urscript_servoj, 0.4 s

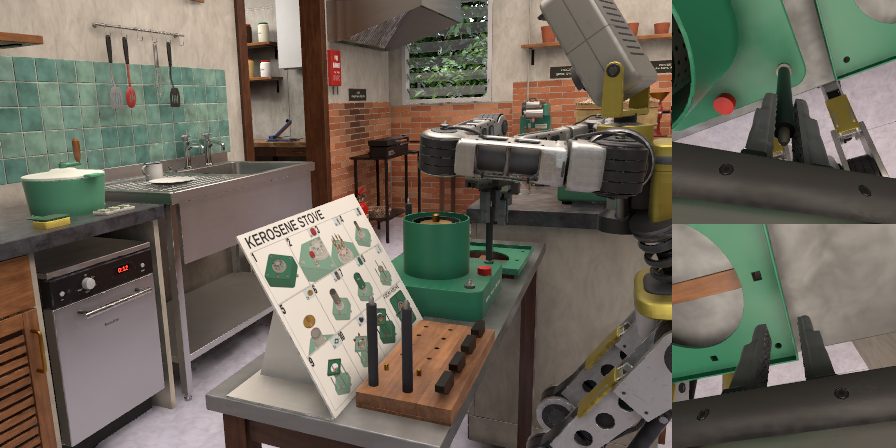R joints 117 82 -121 122 -89 85 40, 342 -349 867, 0 0 -100, -1 -100 0, 26. L joints 95 10 -83 109 98 -96 -115, 314 -32 938, 0 0 -100, -58 -82 0, 15. Torso joints 332. Base. Camera 35 1324 1207, 44 -87 -20, -90 -44 -4
servoj([2.0363, 1.4259, -2.1049, 2.1290, -1.5549, 1.4792, 0.6914]) # right
rq_move(194) # right
servoj([1.6612, 0.1693, -1.4462, 1.9037, 1.7044, -1.6735, -2.0125]) # left
rq_move(220) # left
set_torso([0.332])
set_base([0.000, 0.000, 0.0000])

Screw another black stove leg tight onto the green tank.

servoj([2.0414, 1.4271, -2.1012, 2.1293, -1.5504, 1.4856, 0.6906]) # right
servoj([1.6376, 0.1634, -1.4179, 1.9022, 1.6891, -1.7059, -2.8721]) # left
rq_move(255) # left
set_torso([0.330])
